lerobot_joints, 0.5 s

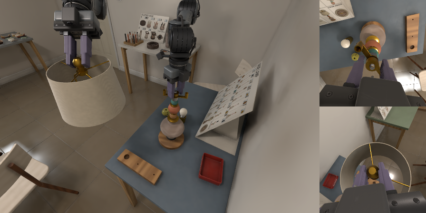R joints 44 0 -19 69 -10 -65 23, 774 -97 1261, 72 9 -69, 14 -99 1, 26. L joints 38 -6 -8 55 14 -94 35, 630 167 1068, 0 0 -100, 64 -77 0, 37. Torso joints 689. Base. Camera 1105 139 1428, -73 -6 -68, -8 100 0
{"right_j1.pos": 44.1, "right_j2.pos": 0.0, "right_j3.pos": -19.0, "right_j4.pos": 68.8, "right_j5.pos": -10.5, "right_j6.pos": -64.6, "right_j7.pos": 22.7, "right_grip.pos": 28, "left_j1.pos": 38.3, "left_j2.pos": -5.6, "left_j3.pos": -8.0, "left_j4.pos": 54.8, "left_j5.pos": 14.4, "left_j6.pos": -93.6, "left_j7.pos": 35.1, "left_grip.pos": 40, "t1.pos": 689.0, "forward.pos": 0.0, "left.pos": 0.0, "turn_left.pos": 0.0}

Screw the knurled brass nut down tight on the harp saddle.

{"right_j1.pos": 44.2, "right_j2.pos": 0.0, "right_j3.pos": -19.0, "right_j4.pos": 68.8, "right_j5.pos": -10.5, "right_j6.pos": -64.6, "right_j7.pos": 22.7, "right_grip.pos": 16, "left_j1.pos": 42.8, "left_j2.pos": -8.9, "left_j3.pos": -9.5, "left_j4.pos": 46.6, "left_j5.pos": 46.0, "left_j6.pos": -90.2, "left_j7.pos": 73.8, "left_grip.pos": 40, "t1.pos": 689.1, "forward.pos": 0.0, "left.pos": 0.2, "turn_left.pos": 0.0}
